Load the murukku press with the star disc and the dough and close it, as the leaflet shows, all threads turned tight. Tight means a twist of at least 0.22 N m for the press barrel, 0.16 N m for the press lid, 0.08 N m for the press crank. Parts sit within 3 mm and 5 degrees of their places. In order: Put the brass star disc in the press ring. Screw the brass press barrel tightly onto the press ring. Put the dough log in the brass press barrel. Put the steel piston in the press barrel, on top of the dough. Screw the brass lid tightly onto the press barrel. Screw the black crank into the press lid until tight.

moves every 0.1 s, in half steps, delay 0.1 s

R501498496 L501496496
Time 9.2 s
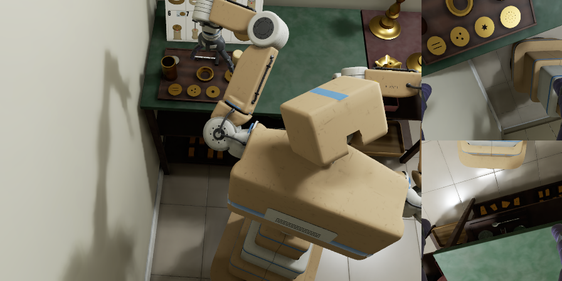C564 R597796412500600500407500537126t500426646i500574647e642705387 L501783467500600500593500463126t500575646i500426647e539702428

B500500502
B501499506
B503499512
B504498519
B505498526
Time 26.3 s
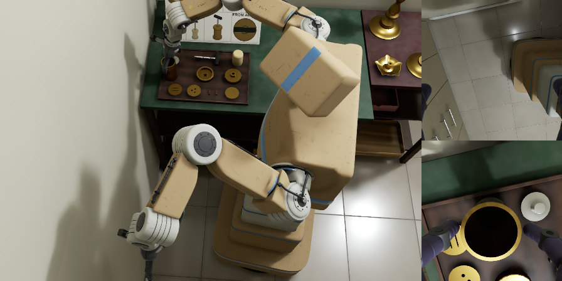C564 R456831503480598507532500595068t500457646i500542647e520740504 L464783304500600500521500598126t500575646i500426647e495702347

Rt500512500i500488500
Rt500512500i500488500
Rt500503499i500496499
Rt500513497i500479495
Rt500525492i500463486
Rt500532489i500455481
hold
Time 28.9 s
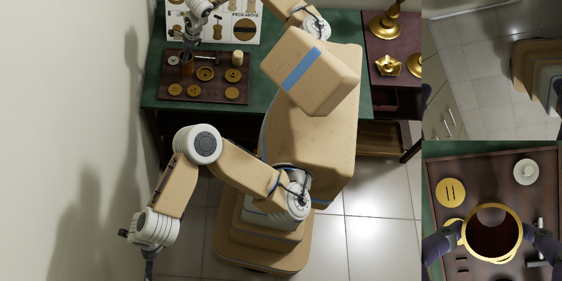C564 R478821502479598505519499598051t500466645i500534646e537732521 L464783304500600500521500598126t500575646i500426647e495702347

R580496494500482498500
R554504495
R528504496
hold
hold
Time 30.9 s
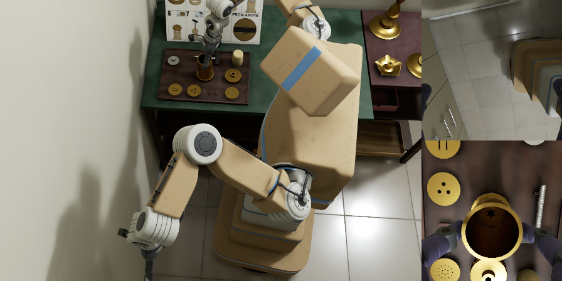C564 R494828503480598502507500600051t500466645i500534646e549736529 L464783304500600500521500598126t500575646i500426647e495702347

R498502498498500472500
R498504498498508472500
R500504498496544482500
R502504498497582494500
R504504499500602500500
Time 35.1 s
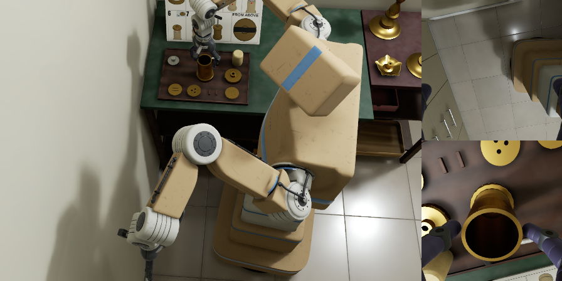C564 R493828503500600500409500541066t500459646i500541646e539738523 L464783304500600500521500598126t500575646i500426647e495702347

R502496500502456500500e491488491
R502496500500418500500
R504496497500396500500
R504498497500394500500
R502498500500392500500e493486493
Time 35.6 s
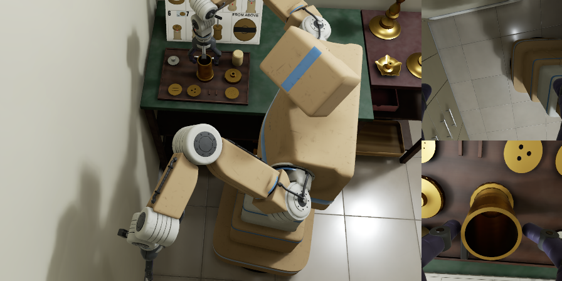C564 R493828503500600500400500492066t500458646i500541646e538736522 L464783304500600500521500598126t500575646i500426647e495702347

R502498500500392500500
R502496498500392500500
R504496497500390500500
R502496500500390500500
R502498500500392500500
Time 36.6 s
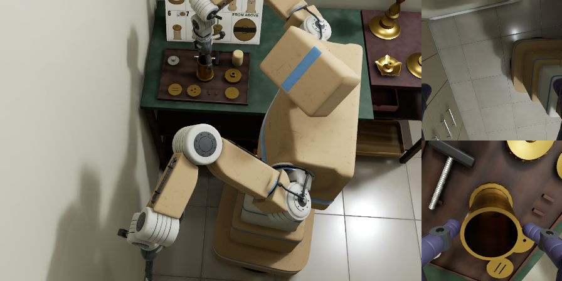C564 R493828503500600500546500411066t500458646i500541646e537732521 L464783304500600500521500598126t500575646i500426647e495702347

R502496500500392502500
R502498500500394500500
R502498498502394500500e494506497
R502496498502394500500
R504496499500392500500e496504497
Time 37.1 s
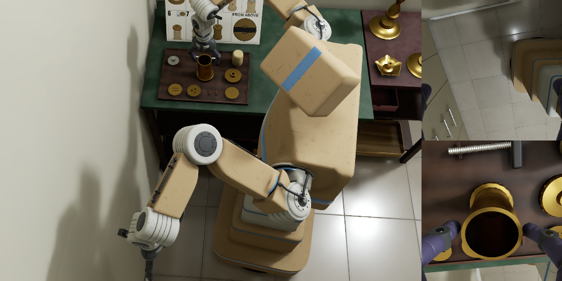C564 R493828503500600500599500488066t500458646i500541646e537732521 L464783304500600500521500598126t500575646i500426647e495702347

R502498500500392500500
R502498498500398500500
R502496498500436500500
R504496497500474500500
hold
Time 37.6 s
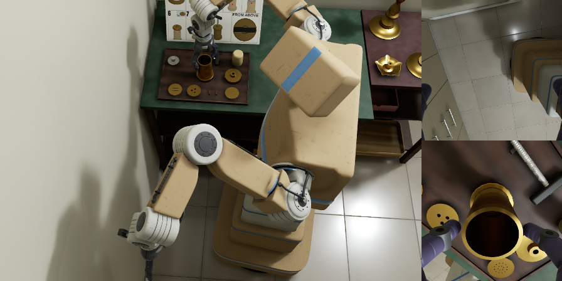C564 R493828503500600500574500567066t500458646i500541646e537731520 L464783304500600500521500598126t500575646i500426647e495702347

R502498500t500506500i500494500
Rt500512500i500488500
Rt500512500i500488500
Rt500507498i500488498
Rt500519494i500470491
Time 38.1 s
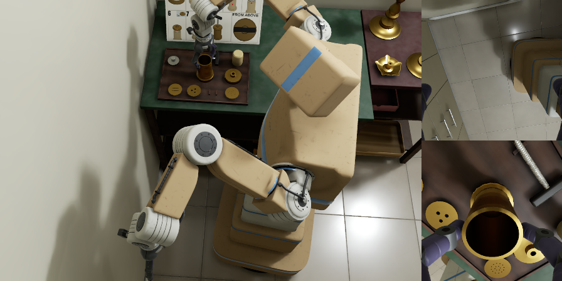C564 R493828503500600500573500569053t500465646i500535646e537731520 L464783304500600500521500598126t500575646i500426647e495702347

Rt500530489i500455482
Rt500531489i500456481
R504502497t500533488i500454480
R504506497500508502500
R504506499500544500500t500532489
R504506499498582500500
R504506499498604500500
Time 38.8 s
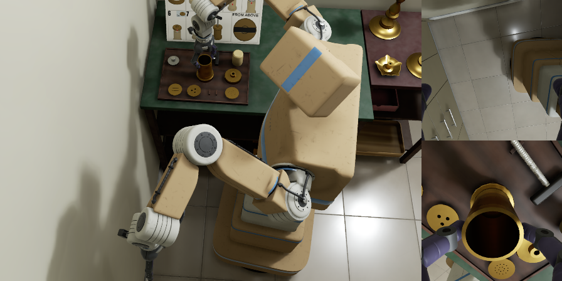C564 R493829503500600500580500559051t500467645i500535646e537732520 L464783304500600500521500598126t500575646i500426647e495702347

R504506499500608500500
R504506499500608500500
R504506497500612500500
R504506497500610500500
R504506497500612500500
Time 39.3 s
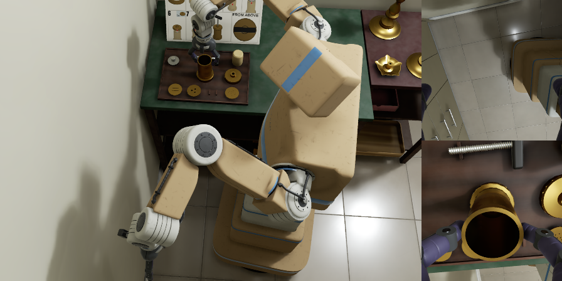C564 R493829503500600500595500469051t500466645i500534646e538736522 L464783304500600500521500598126t500575646i500426647e495702347

R504504497500610500500
R504504497500608500500e498502500
R504506497500608500500e496496499
R504506497500612500500
R504506497500608500500e496504499
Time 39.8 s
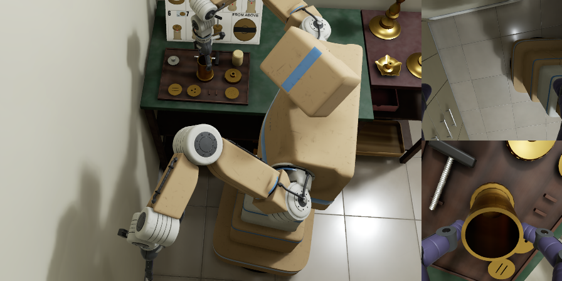C564 R493829503500600500526500403051t500466645i500534646e538738522 L464783304500600500521500598126t500575646i500426647e495702347

R504506497500608500500
R504506497500610500500e496504497
R502504498500610500500
R502504498500608500500e496502499
R502506498500610500500
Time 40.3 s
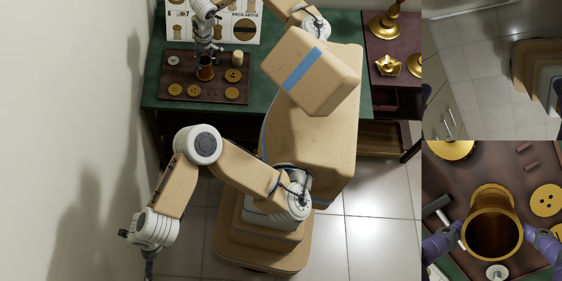C564 R493829503500600500435500424051t500466645i500534646e538738522 L464783304500600500521500598126t500575646i500426647e495702347

R502506498500608500500e496502499
R502504498500608500500e496498497
R502504498500608500500
R502504498500602500500t500525493i500464488
R502500498500568500500t500509499i500487498
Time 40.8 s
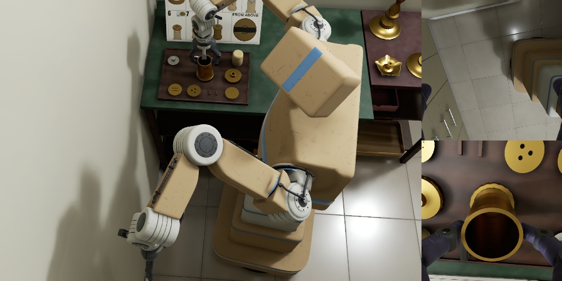C564 R493829503500600500401500512051t500466645i500534646e538738522 L464783304500600500521500598126t500575646i500426647e495702347

R502494498t500499500i500501500
Rt500497500i500503500
R502496498500502502500t500496500i500504500
Rt500495500i500505500
hold
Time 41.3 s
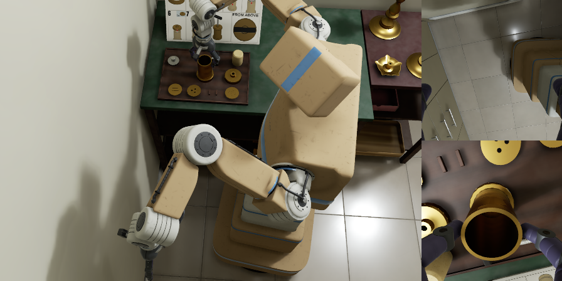C564 R493829503500600500409500541058t500462646i500537646e538739523 L464783304500600500521500598126t500575646i500426647e495702347

hold
hold
Ri500500501
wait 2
R502464500500456500500e497458492
R502438500500412500500t500505501i500495500e501438492
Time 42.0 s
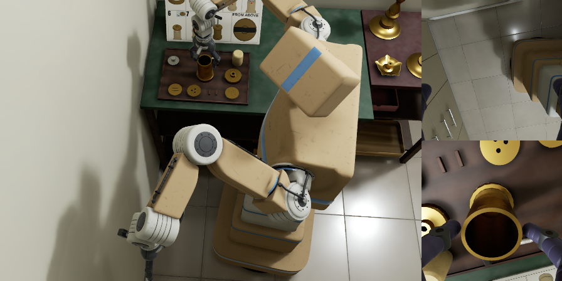C564 R493829503500600500408500539066t500458646i500541647e539739523 L464783304500600500521500598126t500575646i500426647e495702347

R502446498500392500500
R504478497500392498500t500505500i500495500
R502496498500394498500t500505500i500495500
R502500500500390500500t500505500i500495500
R502498500500390500500t500505500i500495500e495486493
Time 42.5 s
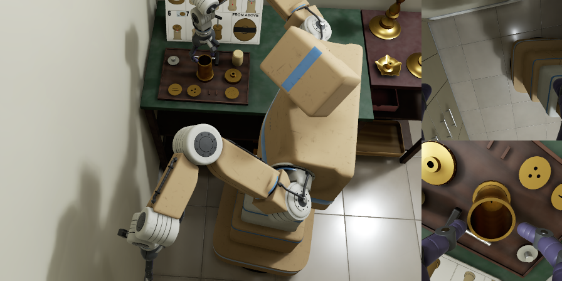C564 R493821503500600500415500447052t500466646i500535647e539730522 L464783304500600500521500598126t500575646i500426647e495702347

R504496499500390500500t500505500i500495500
R504496497500392500500t500506500i500495500
R502496498500392500500t500506500i500494500
R502498498500394500500t500506500i500494500
R502498498500392502500t500506500i500494500
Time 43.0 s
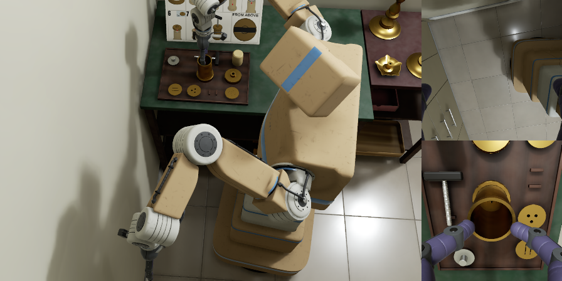C564 R493820503500600500497500400036t500475646i500527647e539727521 L464783304500600500521500598126t500575646i500426647e495702347

R502498500500390502500t500506500i500494500
R502496500500392500500t500506500i500494500e496504499
R504496499502392500500t500506500i500494500
R504498497502392500500t500506500i500494500
R502498498500394500500t500506500i500494500e496506499
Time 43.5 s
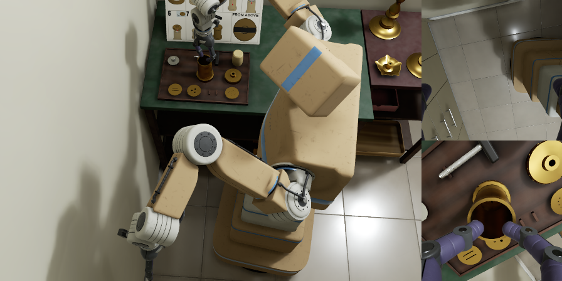C564 R493820503500600500582500443017t500484646i500518647e539726521 L464783304500600500521500598126t500575646i500426647e495702347

R502498498500392500500t500506500i500494500
R502498500500392500500t500506500i500494500
R504496499500394500500t500506500i500494500e496504499
R504496497500392500500i500494500
R502502498500398500500t500503500i500494500
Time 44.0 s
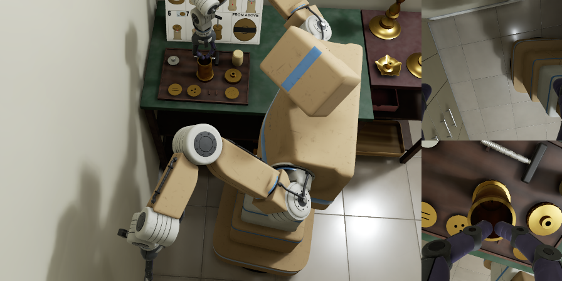C564 R493820503500600500593500536000t500494646i500510647e539726520 L464783304500600500521500598126t500575646i500426647e495702347

R497520496500436500500t500505498i500493497e487520496
R495538493500476500500t500514493i500480489
R497544494t500508496i500489494
R499536496500500502500t500504499i500494498
R502526500t500503498i500495498
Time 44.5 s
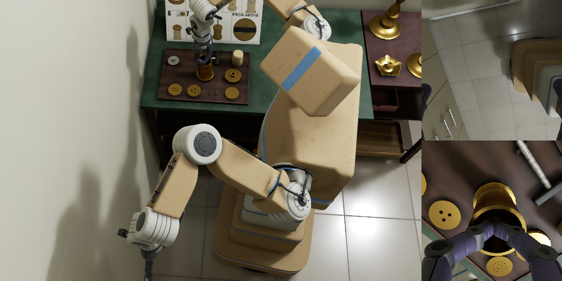C564 R492828502501600500572499569000t500496646i500507647e536731520 L464783304500600500521500598126t500575646i500426647e495702347

R504526499t500506497i500487494
Rt500516490i500471482
R506526501t500525484i500458469
Rt500525484i500457468
hold
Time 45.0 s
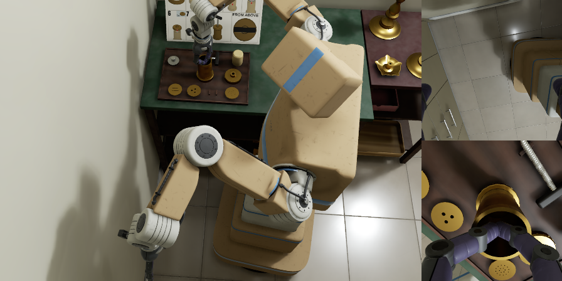C564 R492829501498600500572502569000t500500643i500509647e536733520 L464783304500600500521500598126t500575646i500426647e495702347

R508524503501508496500t500523485
R507524505501544496500
R507524507501584496500
R507524509501606496500t500522485
R507524509501610494500
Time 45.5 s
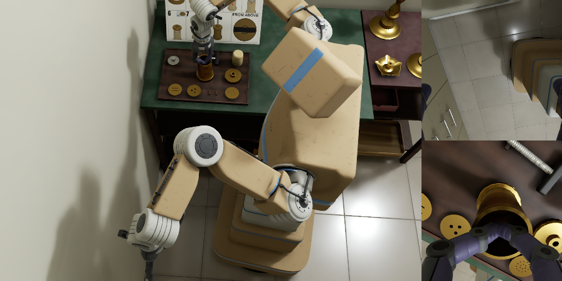C564 R491829502497600499593503536000t500501642i500509647e537734521 L464783304500600500521500598126t500575646i500426647e495702347

R509524507499608494500
R511524507499610494500e494520499
R513524504499610494500
R515524504499612494500
R514524502499610494500
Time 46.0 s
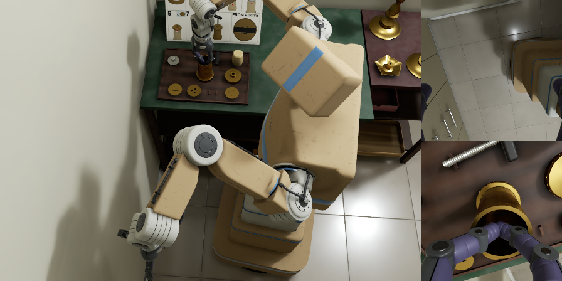C564 R491829504498600500582502443000t500501642i500509647e538737522 L464783304500600500521500598126t500575646i500426647e495702347

R514524500497610494500e494516497 Le502500500
R514524496497610496500e493508495
R513524494497610496500
R513524494496608497500e498514498
R511522492496606497500e496510499
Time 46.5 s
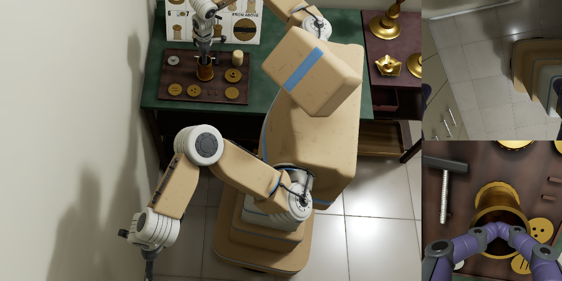C564 R493829505498600501498501400000t500500642i500508647e539739523 L464783304500600500521500598126t500575646i500426647e495702347

R511522491496606497500e496514501
R509522491496608499500e498512500
R507522489498610500500e496512499
R507522489498610500500e496514501
R505522489496608501500e496512497 Le498494500
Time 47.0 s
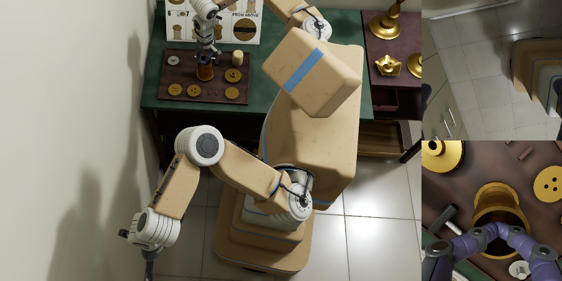C564 R495830504500600502417501445000t500500642i500508648e539739523 L464783304500600500521500598126t500575646i500426647e495702347

R503522490496606501500e496508499
R503522492498592500500
R506522497498574500500
R506522501500556500500
R508520503500542498500
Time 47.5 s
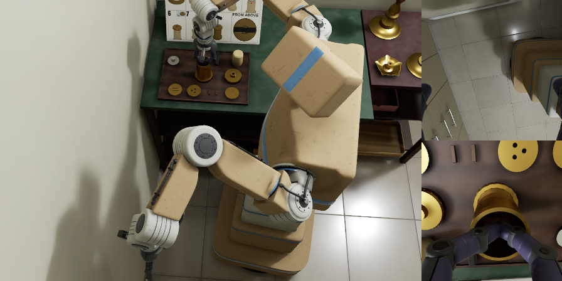C564 R494830502499600500402499520000t500501642i500508648e539740523 L464783304500600500521500598126t500575646i500426647e495701347

R508520501498528498500
R508520501498520498500
R508520501500516498500
R508520501500514498500
R508520503500510498500
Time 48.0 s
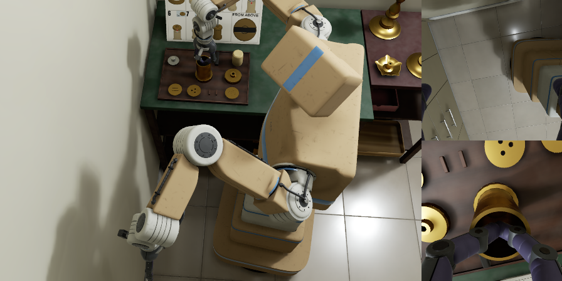C564 R494830502499600500407499537000t500501642i500508648e539740523 L464783304500600500521500598126t500575646i500426647e495701347

hold
hold
R508508503
R508492503e497480496
R506462501e499456496
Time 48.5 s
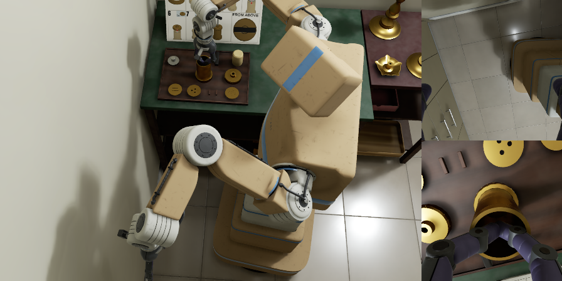C564 R494830502500600500408499539000t500501642i500508648e539741523 L464783304500600500521500598126t500575646i500426647e495701347

R506438501t500522486e506452499
R512452502t500510493i500471480e508466501
R519480506t500484501i500501495e511486505
R523498509t500470503i500525499e511502507
R526504513i500529501
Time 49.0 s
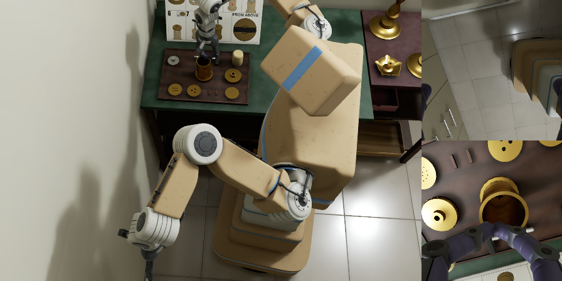C564 R497821503500600500409500541000t500491644i500507644e541732524 L464783304500600500521500598126t500575646i500426647e495701347

R532504516500498500500t500479501
R539504519500496500500
R543504521500496500500
R547506522500496500500t500498500
R545506522500496500500
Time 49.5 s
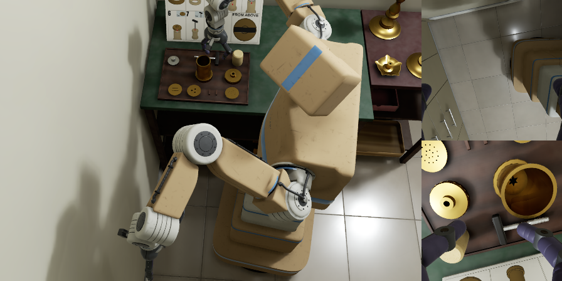C564 R506823508500600500408500538055t500464646i500535647e550734529 L464783304500600500521500598126t500575646i500426647e495701347

R545506522500496500500
R545506522500496500500
R545506522500496500500
R547506520
R545506520502496498500
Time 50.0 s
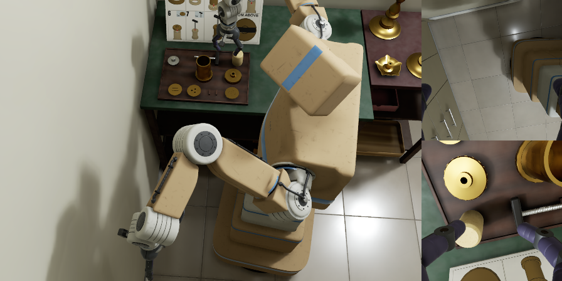C564 R517825515499600500406500535055t500464646i500536647e562737534 L464783304500600500521500598126t500575646i500426647e495701347

R541506521502496498500
R539506519500496500500
R532506514
R528506511
R519508506
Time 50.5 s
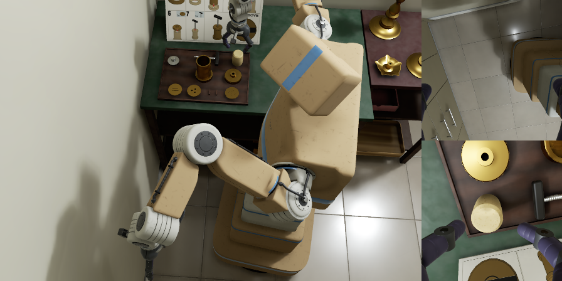C564 R527828520500600500405500532055t500464646i500536647e573740536 L464783305500600500521500598126t500575646i500426647e495701347

R510508503
hold
R502500498
hold
hold
R499514496
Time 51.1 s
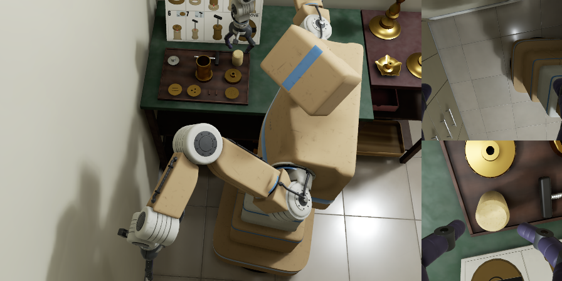C564 R529830521500600500405500533055t500464646i500536647e575741536 L464783304500600500521500598126t500575646i500426647e495701347

R499532496
R499538496
R502534498e484502500
R502520498
hold
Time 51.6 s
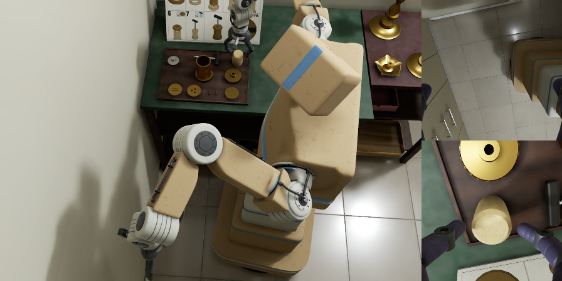C564 R528837520500600500405500533055t500464646i500536647e573742536 L464783305500600500521500598126t500575646i500426647e495701347

hold
Rt500506500i500494500
Rt500501500i500498500
Rt500504500i500493499
Rt500505500i500495500
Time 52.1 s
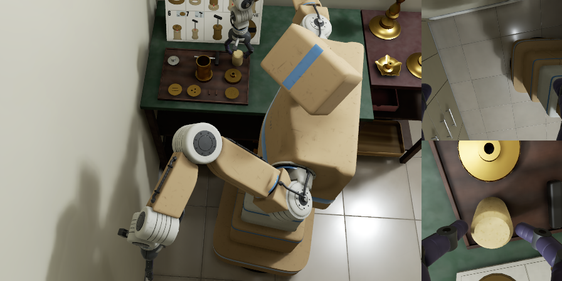C564 R528838520500600500405500533049t500467646i500533647e572742536 L464783304500600500521500598126t500575646i500426647e495701347

Rt500505500i500495500
Rt500505500i500496500
Rt500501500i500499500
Rt500504499i500494499
hold
Rt500504499i500494499
Rt500504499i500494499
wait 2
R502476498
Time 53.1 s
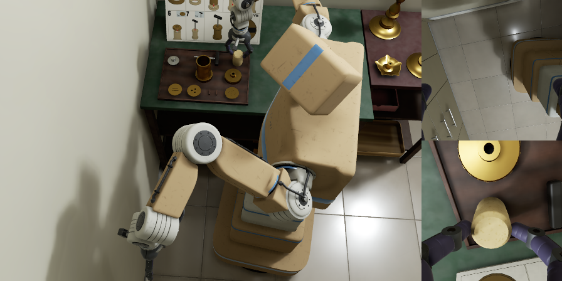C564 R528838520500600500405500533038t500472646i500527647e572742536 L464783304500600500521500598126t500575646i500426647e495701347

R502454498
R499428496
R495408495
R480402486502494498500e481462496
R463412477502486498500e456446490
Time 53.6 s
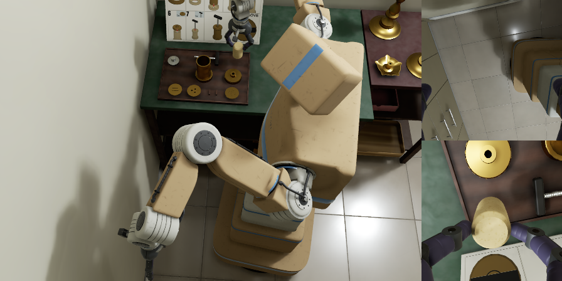C564 R527823520499600500405499532037t500472646i500526647e575739536 L464783305500600500521500598126t500575646i500426647e495701347

R439430468502464498500e429436479
R424450460500442498500e413434469
R413468453500434500500t500505500i500495499e404442458
R409476451500436500500e405454452
R415480455500436500500e413468449
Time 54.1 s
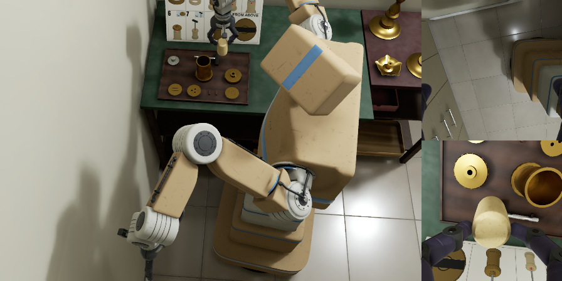C564 R509809511500600501400500490036t500473646i500526647e558724530 L464783304500600500521500598126t500575646i500426647e495701347

R424482458498438500500e425476449
R443492467498460502500
R461502477
R480504488
R493498495500500502500
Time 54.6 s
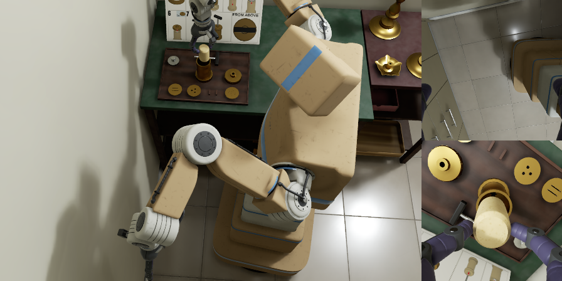C564 R492808502500600500410500456036t500474646i500526647e541719520 L464783304500600500521500598126t500575646i500426647e495701347

R502496498
Rt500504498i500493498
R504500499
R504514499
R506530501
